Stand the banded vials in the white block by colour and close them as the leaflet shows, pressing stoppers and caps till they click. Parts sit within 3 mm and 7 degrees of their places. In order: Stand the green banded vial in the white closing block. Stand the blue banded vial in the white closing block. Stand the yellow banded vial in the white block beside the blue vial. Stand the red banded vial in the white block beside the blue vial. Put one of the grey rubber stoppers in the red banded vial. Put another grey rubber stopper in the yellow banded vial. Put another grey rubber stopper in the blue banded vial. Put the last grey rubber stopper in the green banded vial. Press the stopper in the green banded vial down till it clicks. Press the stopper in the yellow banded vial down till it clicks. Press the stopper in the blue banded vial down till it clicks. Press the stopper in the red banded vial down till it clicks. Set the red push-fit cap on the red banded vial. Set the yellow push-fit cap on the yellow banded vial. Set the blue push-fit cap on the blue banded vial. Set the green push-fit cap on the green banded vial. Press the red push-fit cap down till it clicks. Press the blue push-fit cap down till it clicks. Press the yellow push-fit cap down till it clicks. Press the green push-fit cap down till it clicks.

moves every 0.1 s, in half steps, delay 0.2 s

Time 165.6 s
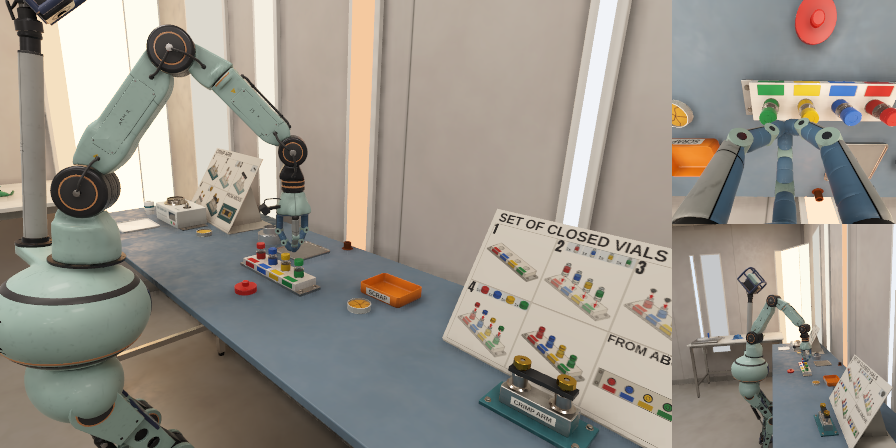C516 R477599523500600500477500597000t500494647i507503646m496504647e410481516

R504518496t500505498i495498498m506495497
R500518500t500504498i496498498m505496497
R500522500t500504498
R498524499i496498497
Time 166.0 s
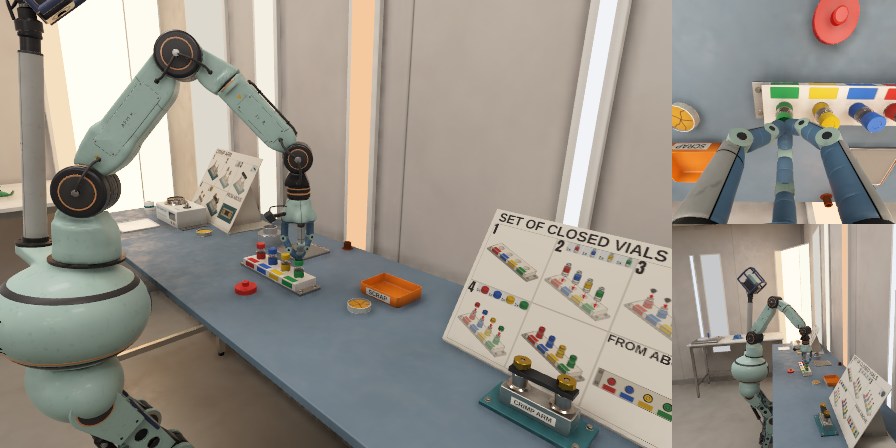C516 R478602521500600500476500597000t500493647i508504647m495504647e413483516

R498530499t500507496i492496495m509494495
Rt500511494i487493492m513491491
R499528502
Rt500511495m513490492
hold
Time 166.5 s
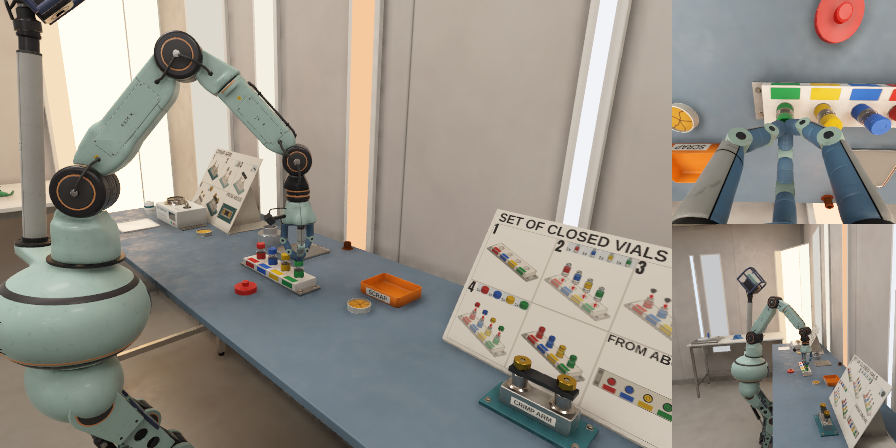C516 R478603521501600500477501597000t500494646i508504646m496505646e414484516

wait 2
R497508501
R497488501t500503498i493497496m506494496
R497458501t500485500i509506500m488504500
R494432499t500476500i522514501m474513500
R486426497t500473500i524515501m473514500
